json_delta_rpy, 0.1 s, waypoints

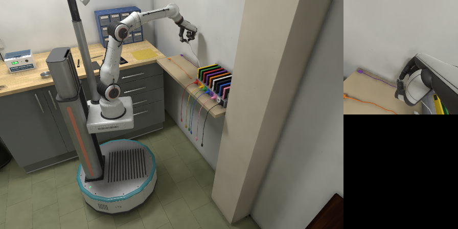R 649 372 1104, 2 15 -99, 98 21 5, 1, tips 24 51 156, 26 82 158, 9 64 89, -15 61 79, -31 59 72. Base. Camera 241 -1273 1728, 13 78 -61, 98 -18 -1

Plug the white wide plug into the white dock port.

{"arm": {"position": {"x": -7.5, "y": 24.6, "z": -21.1}, "rotation": {"roll": 0.2, "pitch": 0.3, "yaw": -2.4}, "thumb": {"thumb_x": 1.6, "thumb_y": 10.0, "thumb_z": -5.0}, "index": {"index_x": 1.2, "index_y": -8.8, "index_z": -4.4}, "middle": {"middle_x": 0.0, "middle_y": 0.0, "middle_z": -0.1}, "ring": {"ring_x": -0.3, "ring_y": 0.4, "ring_z": -0.3}, "little": {"little_x": 1.2, "little_y": -0.2, "little_z": 0.8}}, "base": {"forward": 0.0, "left": 0.3, "turn_left": 0.0}}
